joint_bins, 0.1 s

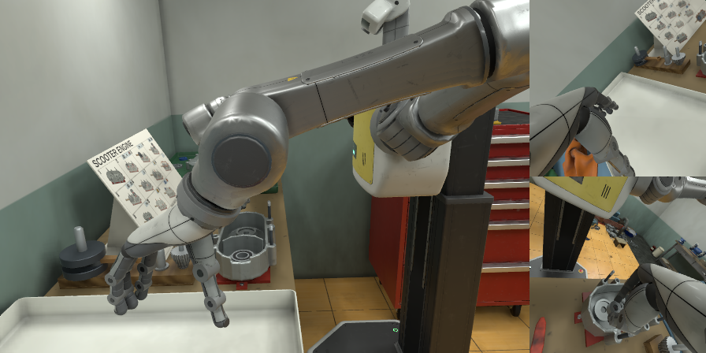R joints 70 29 -53 110 109 -85 -48, 458 58 894, 0 -1 -100, -77 64 0, 10, tips 16 33 134, 16 68 135, 7 49 68, -11 46 60. L joints 42 119 -54 112 124 -37 -19, 486 588 968, 0 0 -100, -94 33 0, 104, tips 9 10 133, 25 -112 135, 6 -113 135, -11 -113 131. Torso joints 615. Base. Camera 367 969 1243, 2 -96 -30, -100 -1 -4

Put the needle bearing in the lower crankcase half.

131 120 126 122 129 125 122 0 128 128 128 128 128 128 128 128 128 128 128 128 128 128 128 128 128 128 128 255 128 128 128 128 128 128 128 128 128 128 128 128 128 128 128 128
